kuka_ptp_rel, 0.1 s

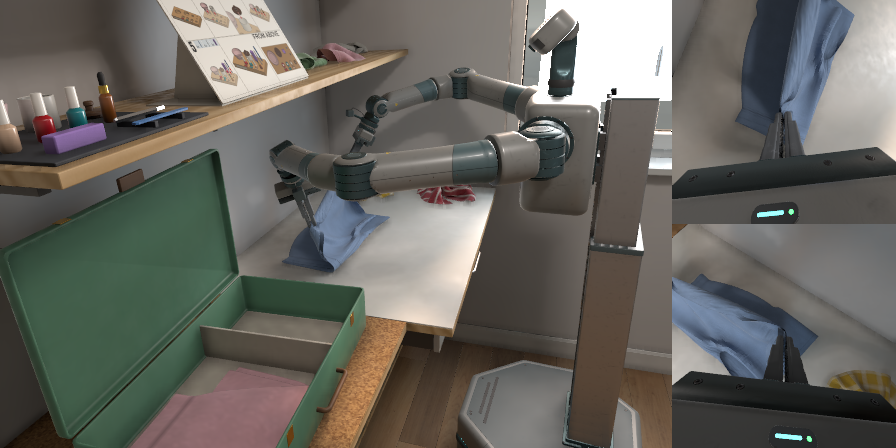R joints 101 39 -107 87 -87 50 18, 785 -191 192, 42 30 -86, 52 -85 -5, 4. L joints 87 33 -89 69 108 -78 156, 734 186 135, -4 -37 -93, -83 -51 24, 4. Torso joints 690. Base. Camera -26 1497 738, 42 -82 -38, -90 -43 -7

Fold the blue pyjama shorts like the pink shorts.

R: PTP_REL {A1 -1.20, A2 -1.03, A3 0.31, A4 -2.65, A5 0.98, A6 -0.08, A7 -0.78}
R: GRIP(5.8)
L: PTP_REL {A1 -0.50, A2 -0.86, A3 0.08, A4 -1.87, A5 0.00, A6 0.06, A7 -0.56}
L: GRIP(0.0)
